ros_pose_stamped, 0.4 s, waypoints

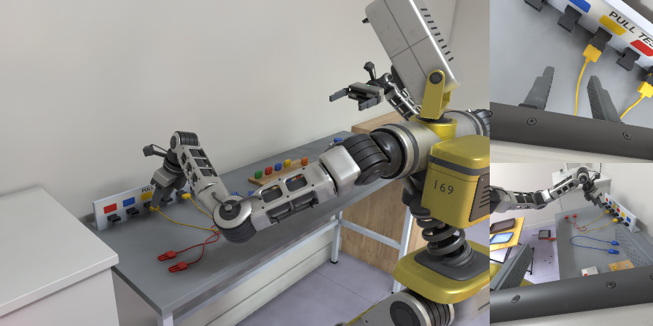R 415 -99 1118, -10 98 -18, 99 11 7, 110. L 505 524 887, 38 25 -89, 54 -84 0, 46. Base. Camera -502 851 1405, 80 -48 -37, -52 -85 0
right_pose: {position: {x: 0.4153, y: -0.0991, z: 1.1179}, orientation: {x: -0.496, y: -0.587, z: -0.445, w: 0.460}}
right_gripper: {position: 0.1100}
left_pose: {position: {x: 0.5052, y: 0.5237, z: 0.8873}, orientation: {x: -0.933, y: -0.272, z: -0.224, w: 0.067}}
left_gripper: {position: 0.0458}
base: {forward: 0.0000, left: 0.0000, turn_left: 0.000}

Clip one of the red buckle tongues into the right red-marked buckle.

left_pose: {position: {x: 0.4228, y: 0.5229, z: 0.8859}, orientation: {x: -0.847, y: -0.480, z: -0.200, w: 0.113}}
